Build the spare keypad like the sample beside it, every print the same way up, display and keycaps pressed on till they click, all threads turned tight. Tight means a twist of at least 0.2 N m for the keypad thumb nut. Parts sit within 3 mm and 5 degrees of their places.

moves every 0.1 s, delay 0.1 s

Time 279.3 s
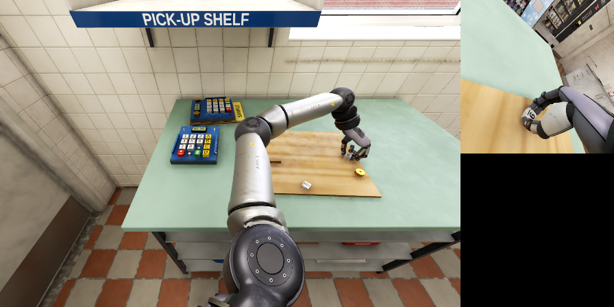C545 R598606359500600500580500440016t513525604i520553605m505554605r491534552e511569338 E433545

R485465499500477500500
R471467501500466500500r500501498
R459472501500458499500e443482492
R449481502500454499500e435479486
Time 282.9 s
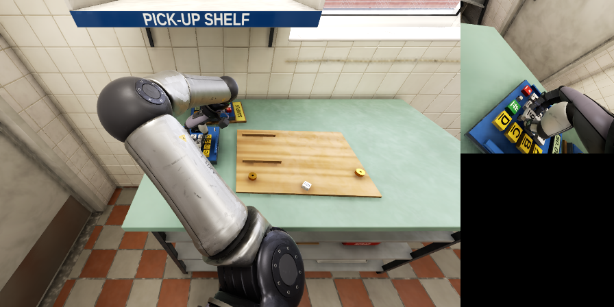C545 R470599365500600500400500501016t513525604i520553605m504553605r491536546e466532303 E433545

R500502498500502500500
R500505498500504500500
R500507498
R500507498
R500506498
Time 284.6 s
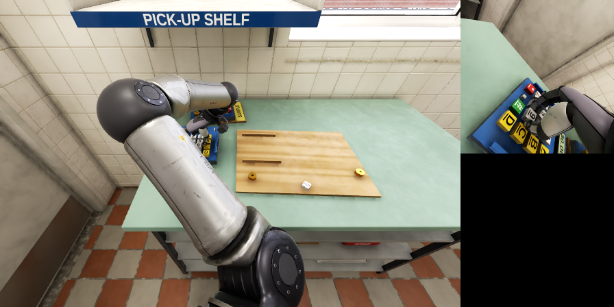C545 R470601365500600500400500505019t513524603i520554604m504557604r491536547e465533304 E433545

R499491500t500488501i500511501m501507501r500499505
R500489499t500495500i500504500m500501500r500499504e498499497
R500490499t500502500i500498500m500498500r500499504
Rt500504500i500496500
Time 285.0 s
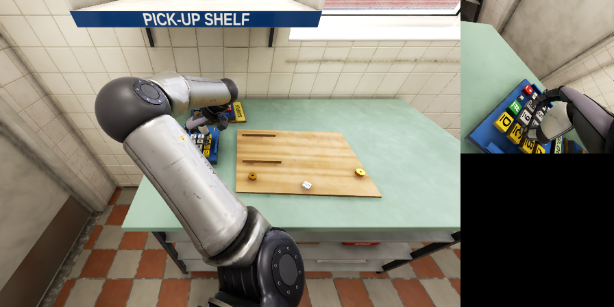C545 R470599365500600500400500505037t513514604i520564605m505563605r491534554e465532303 E433545

R500497499
Rt500502500
hold
hold
R510500498500498498500
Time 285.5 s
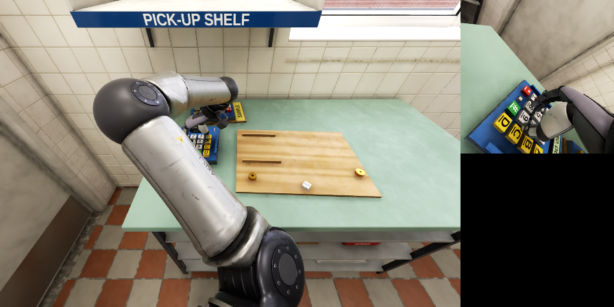C545 R470598365500600500400500504032t513517604i520561605m505562605r491534555e465532302 E433545

R519502498500496496500
R520506498500495496500
R513509499
R506512499
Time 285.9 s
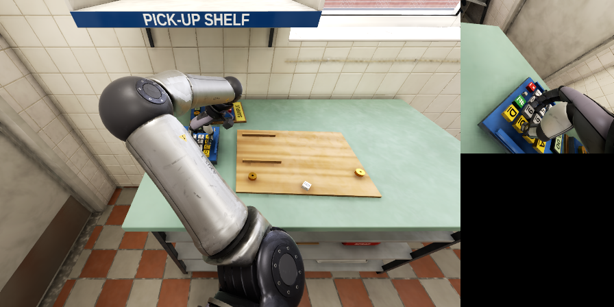C545 R474599364503600500400503501031t513517604i520561605m505562605r491534555e466532304 E433545

R501514499
R500515499
R501519499m500500501e496509505
hold
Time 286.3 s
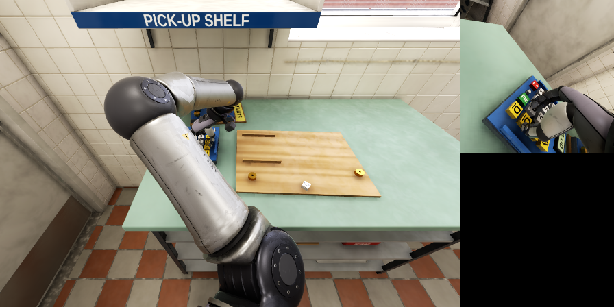C545 R475601365502600501400502500030t513517604i519560605m505560604r491534555e467533306 E433545

R502518499i501502501
Rm501502502
Ri501503502m501503503
Ri502504502
Rm501504503
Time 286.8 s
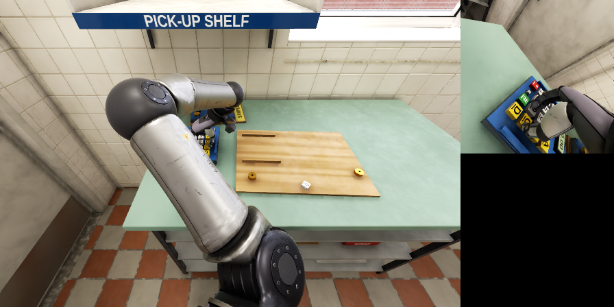C545 R474602366500600501400500500029t513517604i519559604m505559604r491534555e467534307 E433545

R503516500i502505502
R503510500m501505503
R502504499498502496500i502506502
R502503498498508496500i502506502m501505503
R501503496499515497500i502505502m501504503
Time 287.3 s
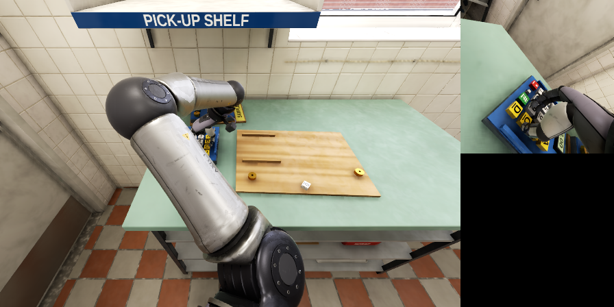C545 R475601365501600501400501501031t513517604i520561605m506561605r491534555e467533306 E433545

R500503495499518497500
R499502495499517498500m500502502
R499495496499512498500e491500489
R499487497i500503500m500501501
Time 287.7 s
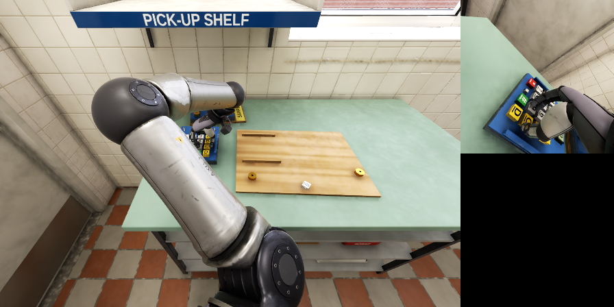C545 R475600364503600500402503519034t513517604i521564607m506564607r491534555e465532301 E433545

R499485498i499500499m500500501
Ri499497499m500498499
Ri499497499m500497498
hold
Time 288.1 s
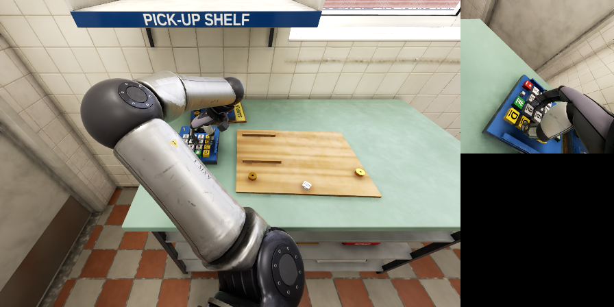C545 R475597363504600499402504521033t513517604i521563606m506563607r491534555e464531299 E433545

hold
hold
R500494499
R500489499
R500485499
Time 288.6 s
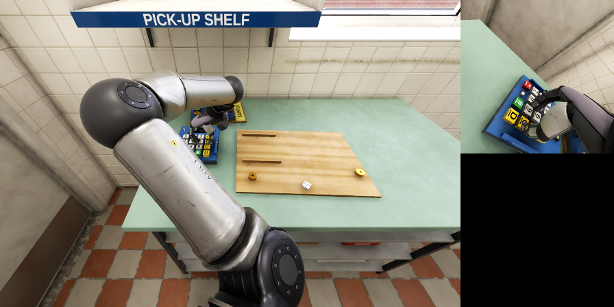C545 R475596363504600499402504521031t513517604i520562606m506561606r491534555e464531299 E433545

R500484499
R500488499
hold
hold
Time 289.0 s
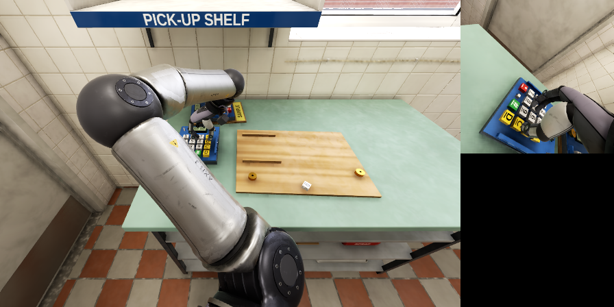C545 R475592363504600499402504521031t513517604i520562606m506561606r491534555e465529298 E433545

hold
hold
B500504500
B500516500
B500533500
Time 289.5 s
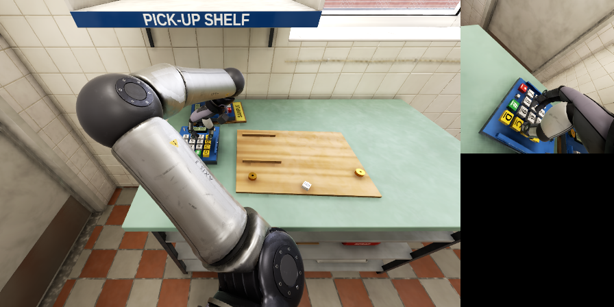C545 R475592363504600499402504521031t513517604i520562606m506561606r491534555e465529297 E433545

B499546500
B499551501
B499548501
B500537500
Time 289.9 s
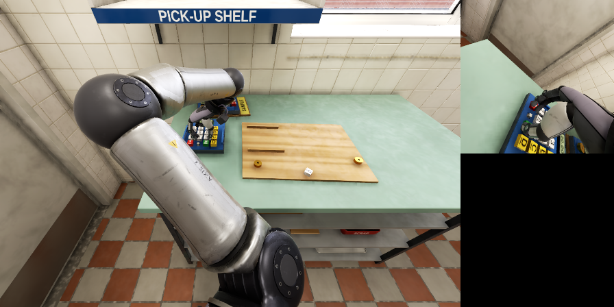C545 R475591363504600499402504521031t513517604i520562606m506561606r491534555e465529298 E433545

B500520500
hold
hold
hold
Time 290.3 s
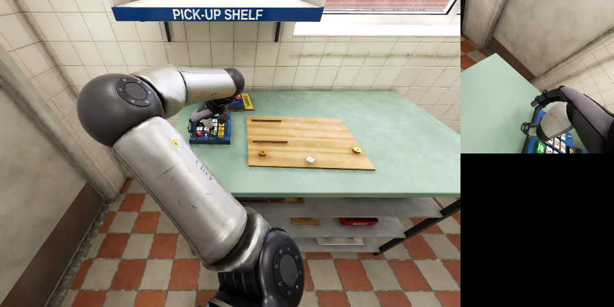C545 R475592364504600499402504522031t513517604i520562606m506561606r491534555e465529298 E433545

hold
hold
hold
hold
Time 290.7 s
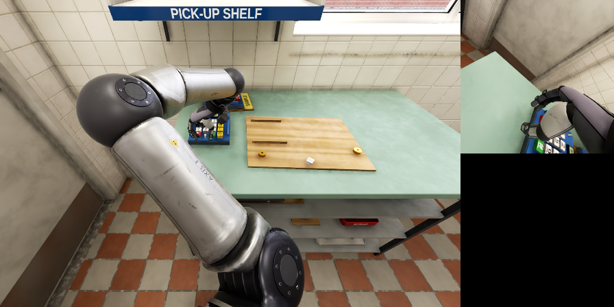C545 R475592363504600499402504521031t513517604i520562606m506561606r491534555e465529298 E433545

R510500498500501500500
R521500496500504500500
R536500495500514500500
R547500494500525500500e507495502
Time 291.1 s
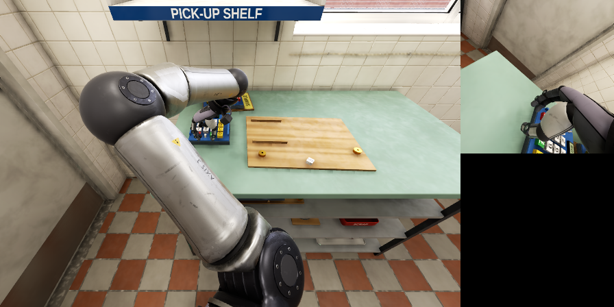C545 R479592363504600499403504524031t513517604i520562606m506561606r491534555e466529298 E433545

R557500492500536501500e505496501
R564500491501544501500e504498502
R568500490501548501500e504499504
R571501490501549500500e505501507
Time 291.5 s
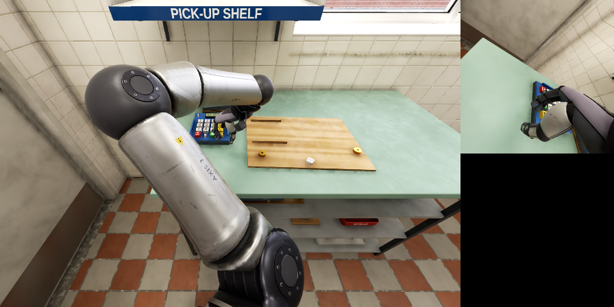C545 R498592361502600498422503563031t513517604i520562606m506561606r491534555e468527299 E433545

R571501490501550500500e505503511
R571501490501550500500e506505514
R571501490501550500500e507507517
R571501490501550500500e508509520
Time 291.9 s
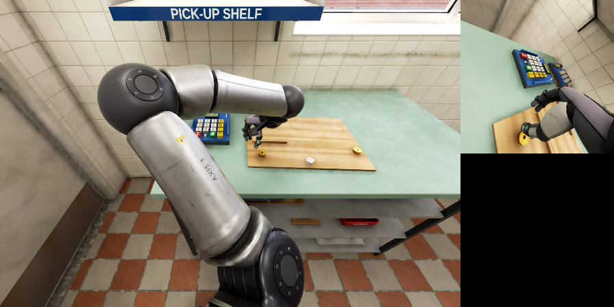C545 R518593359500600498459502591031t513517604i520562606m506561606r491534555e470528302 E433545

R571500490501550499500e510511522
R571500490501550499500e511513525
R571501490501550499500e513516527
R570502490501550499500e515518529
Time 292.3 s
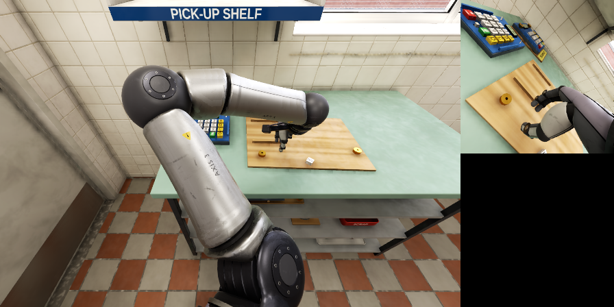C545 R542593356499600499518501598031t513517604i520562606m506561606r491534555e473532310 E433545

R565505491501546499500e516520529
R556508492501540499500
R541513494501529499500
R526516496501519499500
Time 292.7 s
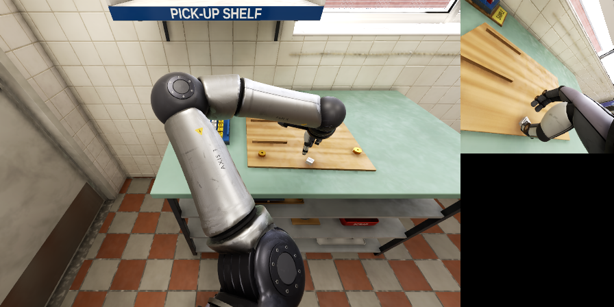C545 R559595354499600500556501583031t513517604i520562606m506561606r491534555e477536317 E433545

R513513497
R505508498
hold
hold
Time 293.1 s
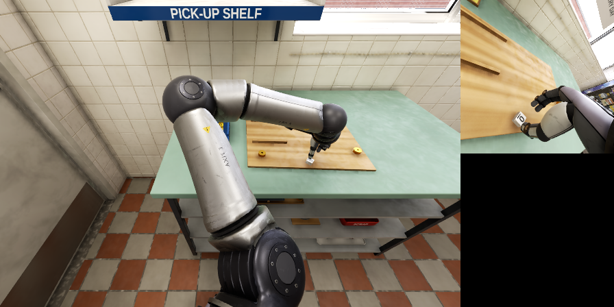C545 R564599353500600500565500576031t513517604i520562606m506561606r491534555e480538320 E433545

hold
R499508500
R499516500499499500500
R499522499
R499522499
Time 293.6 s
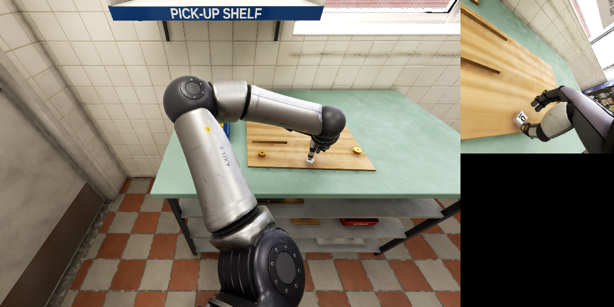C545 R564601353500600500565500576031t513517604i520562606m506561606r491534555e481539321 E433545

R499516499
R499509499
hold
hold
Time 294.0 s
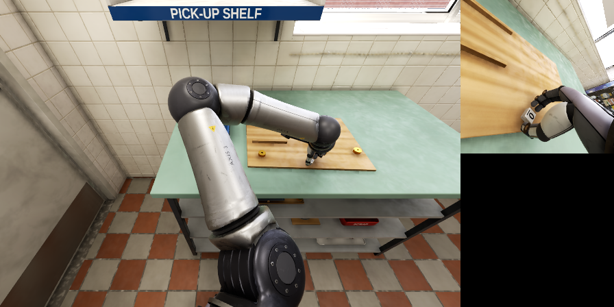C545 R564607353500600499565501576031t513517604i520562606m506561606r491534555e482540322 E433545

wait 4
R500499500
hold
hold
R500499500
hold
hold
Rt500504500i500494500m500494500
hold
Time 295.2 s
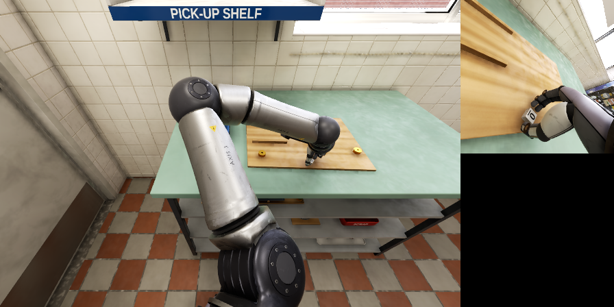C545 R564607354500600499565501576031t513518604i520561606m506561606r491534555e482540322 E433545

Rt500504500i500494500m500494500
Rt500504500i500495500m500495500
Rt500504500
Rt500504500
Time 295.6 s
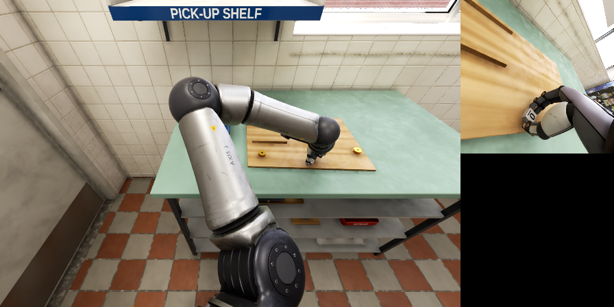C545 R564607354500600499565501576020t513522604i520554606m506554606r491534555e482540322 E433545

Rt500502499i500498499m499498499
Rt500506498i499496498m499496498r500500499
Rt500510497i499494498m499494497r500500497
Rt501511497m500495498
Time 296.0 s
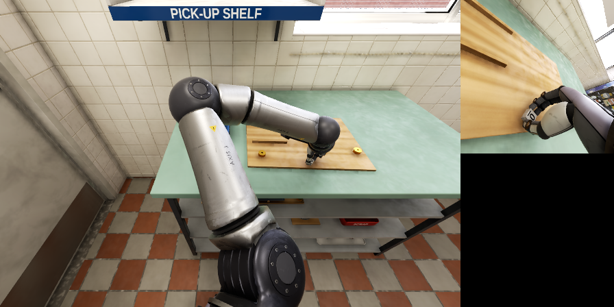C545 R564607354500600499565501576017t513523604i520552605m505552605r491534554e482540322 E433545

R499494499m500495498
R499484499501499500500r500500498
R494473501501492500500r500500498e496493494
R486463504501481500500r500500498e495487489
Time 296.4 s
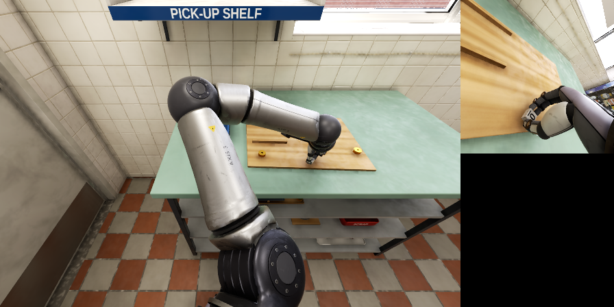C545 R564605353500600500564500576016t513524604i520552605m505552605r491534551e482539322 E433545

R471462508500470500500
R454468514500461500500r500501498
R441478518500456500500
R433488521500452500500e486485477
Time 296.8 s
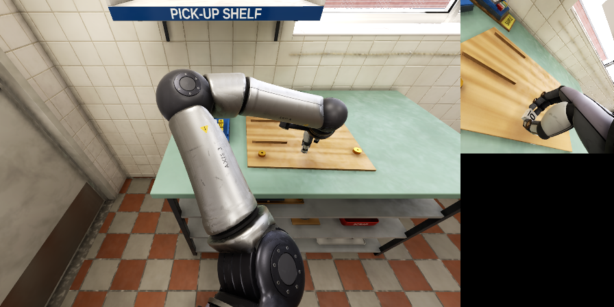C545 R553594357500600500532500595016t513524604i520552605m505552605r491535549e478533315 E433545

R430494522500451500500r500501498e488488480
R428497523500451500500e490491483
R427498523500451500500e493492486
R427499523500451501500e496493490
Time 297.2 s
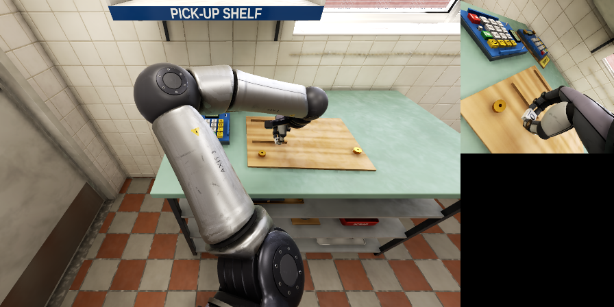C545 R531593364501600500481501598016t513524604i520552605m505552605r491536547e475530309 E433545

R427499522500451501500e498496494
R428499523501451501500e500498498
R428499522501451501500e501501501
R428499523501451501500e502503506
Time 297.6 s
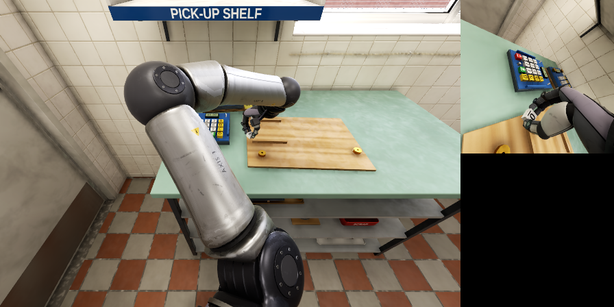C545 R511593371501600500439501579016t513524604i520552605m505552605r491536547e474529308 E433545

R428500522500451501500e503507510
R428500523500452501500e504511515
R432503521500454500500e504515518
R439507519500458500500e505518520
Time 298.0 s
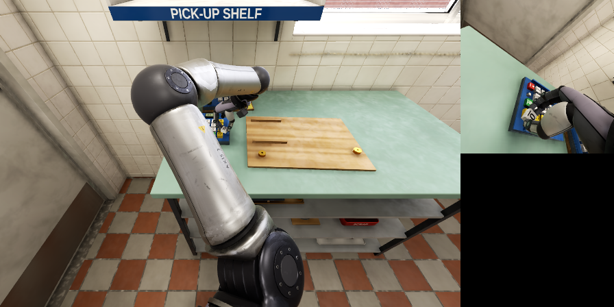C545 R489593378500600500408501538016t513524604i520552605m505552605r491536547e474531310 E433545

R452512514501467501500e504519519
R468517509501478501500
R482516504500488501500
R492511501
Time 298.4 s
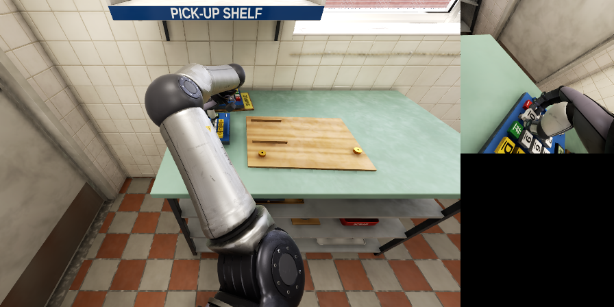C545 R475597382500600500400500504016t513524604i520552605m505552605r491536547e475536315 E433545

R497505500
hold
hold
R500499499501500500500
Rt500510498
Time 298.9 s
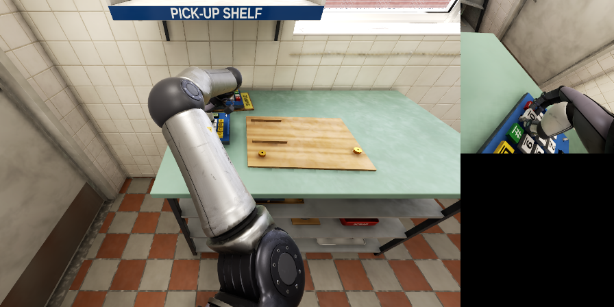C545 R473599383500600500400500502016t513524604i520552605m505552605r491536547e476538317 E433545

hold
hold
R500501499500499500500
R499503499
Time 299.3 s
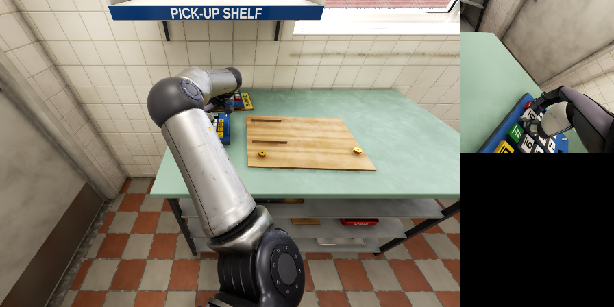C545 R473599383500600500400500501016t512524604i520552605m505552605r491536547e475538317 E433545

R499505499
R500506499500499500500
R500506499
R500505499
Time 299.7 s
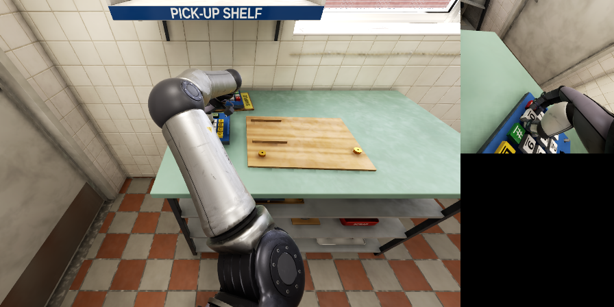C545 R473600383500600500400500500016t512524604i520552605m505552605r491536547e475538317 E433545

R500503499
hold
hold
R500499499
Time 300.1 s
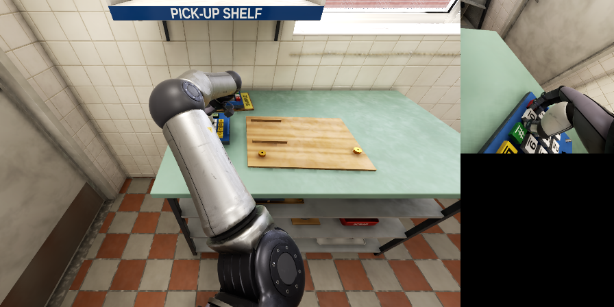C545 R473601383500600500400500500016t512524604i520552605m505552605r491536547e475539318 E433545

R500497499
R500496498
R501496498500501500500
R501499498
R500502498
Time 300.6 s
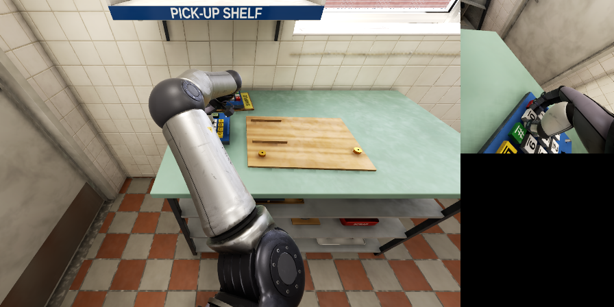C545 R473601382500600500400500500016t512524604i520552605m505552605r491536547e476538317 E433545

R500503498
hold
R500501499
hold
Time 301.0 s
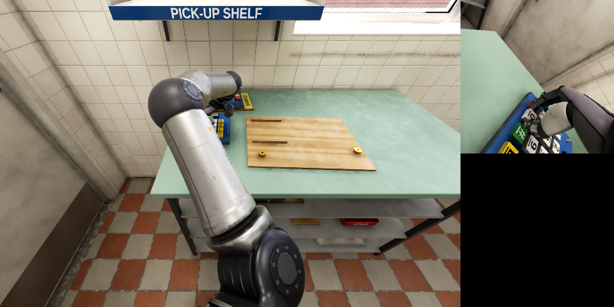C545 R473601382500600500400500501016t512524604i520552605m505552605r491536547e475538317 E433545

hold
R500499499
R501497499
R501496500500501500500
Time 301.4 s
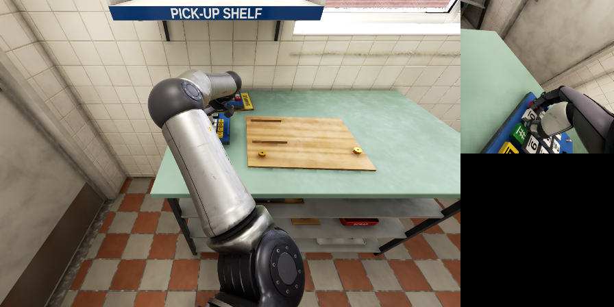C545 R473601382500600500400500501016t512524604i520552605m505552605r491536547e475538317 E433545

R501496500500502500500t502510497i499494499m500495499
R501499500
R500502499
R500503499500501500500
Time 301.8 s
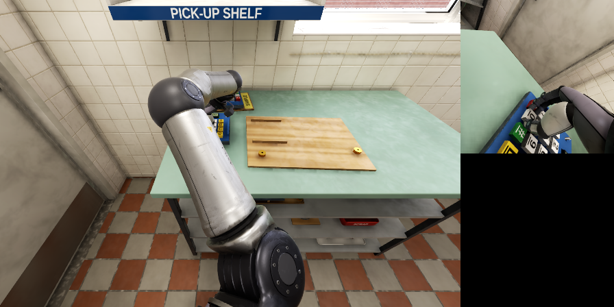C545 R473601382500600500400500502016t513524604i520552606m505552606r491536547e475538317 E433545

hold
hold
hold
hold
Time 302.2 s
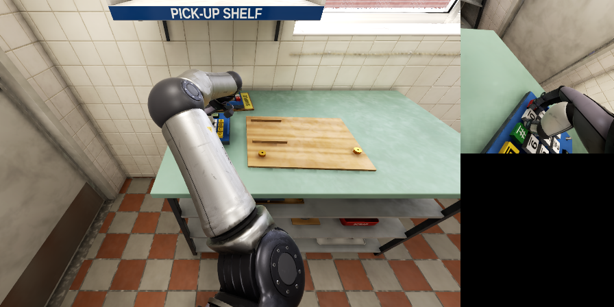C545 R473601382500600500400500503015t513524604i520552606m505552606r491536547e475538317 E433545

R500501499t500505499i499497499m500497499
R500502499t500499500i500499500m500499500
Rt500498500i500502500m500502500
R500501500t500497500i500503500m500503500
R501500500t500495500i500505500m500505500
R500499500t500491501i500510500m500510500r500499502
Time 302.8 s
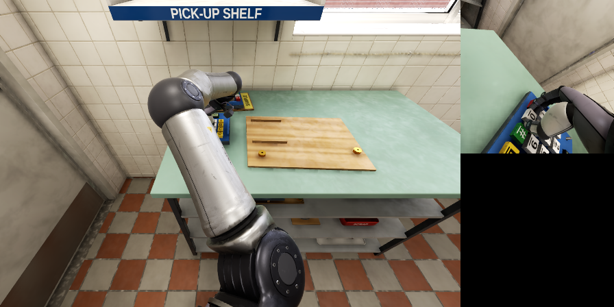C545 R473601382500600500400500503017t513524603i520553605m505554605r491536547e475538317 E433545

R500496499t500489501i500511500m500510500r500499504e498501500
R500493499t500488501i500511500m500510500r500498505
R500491499t500490501i501509500r500499505
R500489499t500501500i501500500m500500501r500500504
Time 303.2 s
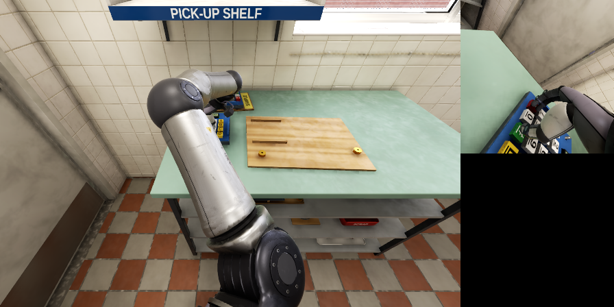C545 R473601382500600500400500503037t513514604i520564605m505564605r491534551e475538317 E433545

R500490499t500504500i500497500m500497500r500500503
Rt500505500i500496500
Rm500498500
Rm500499500
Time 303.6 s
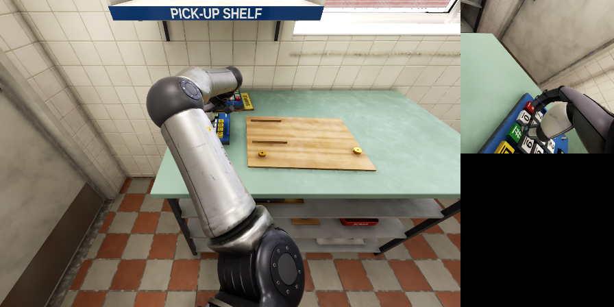C545 R473598382500600500400500503033t513517604i520562605m505562605r491534555e475537316 E433545

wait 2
R510501501500491498500
R518503502501483496500
R519506503501482496500
R513508501
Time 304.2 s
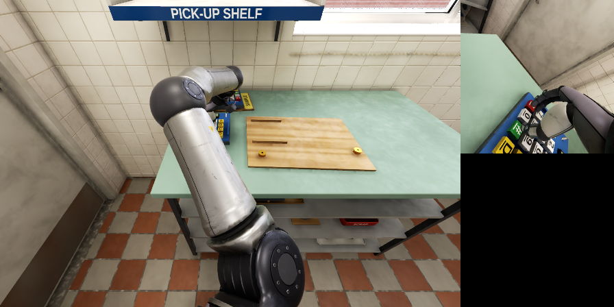C545 R477599383503600500400503493031t513517605i520561605m505562605r491534555e478539319 E433545

R505507500
R501506499500500500500
R501503498500508500500e494502498
R501502497500514500500
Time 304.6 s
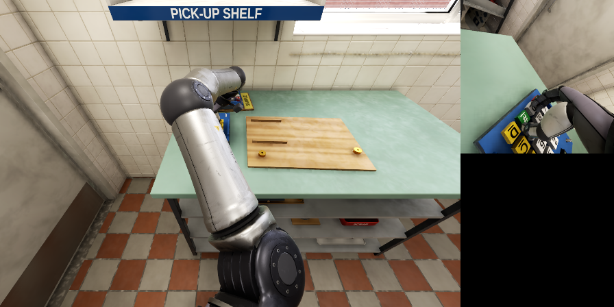C545 R478601383504600501401504486031t513517605i520561605m505561605r491534555e479540321 E433545

R501503497500514499500
Ri500500501
R500499498
R501496499
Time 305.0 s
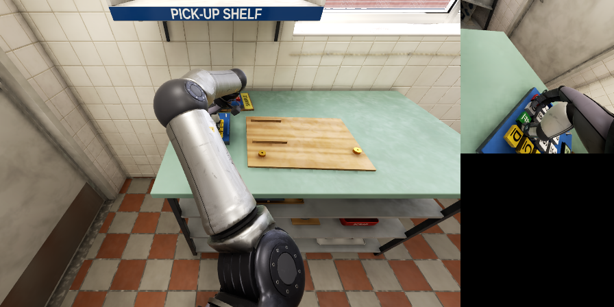C545 R479601383504600501400504499031t513517605i520560605m505561605r491534555e476539319 E433545

R500491499
R500486499i500501500
R500486499
hold
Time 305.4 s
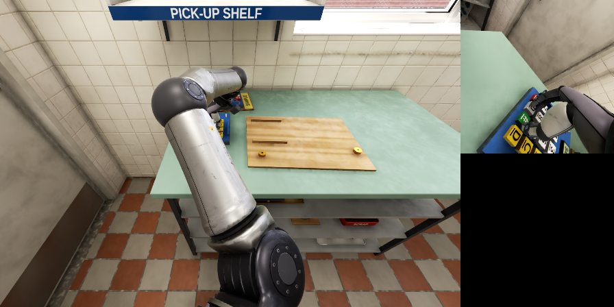C545 R479599383504600500400504500031t513517605i520561606m505561605r491534555e477538318 E433545

R500496499
hold
hold
R500502499
R500506499
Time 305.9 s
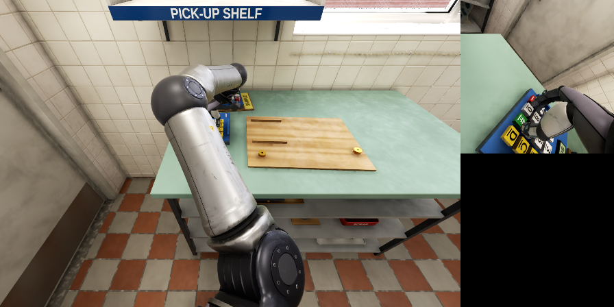C545 R479597383504600500400504500031t513517605i520562606m505561605r491534555e477537317 E433545

R500510499
R500512499
R500513499
R500514499
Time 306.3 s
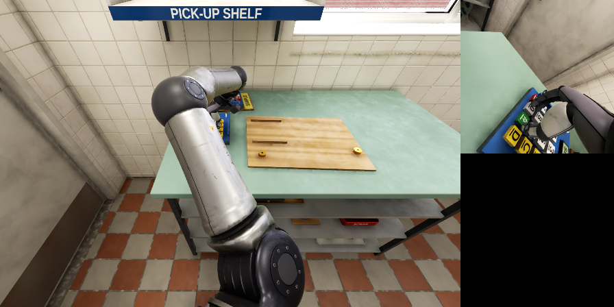C545 R479600383504600500400504500031t513517605i520562606m505561605r491534555e477538318 E433545

R500515499
R501519500e498510505
R502519500e497510505
hold
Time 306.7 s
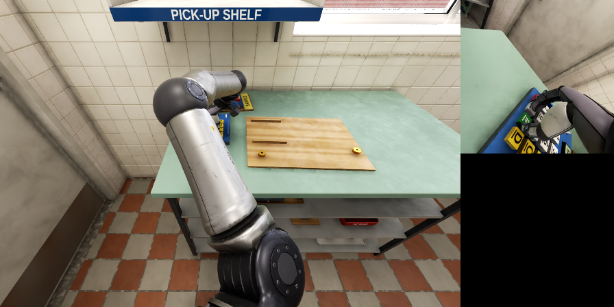C545 R478601383503600501400503500030t513517605i520560605m505560604r491534555e477539320 E433545

Rm501502502
R503517501i501503502m501503503
R503517501498501497500i501504502
Rm501504503
Ri501505502m501505503
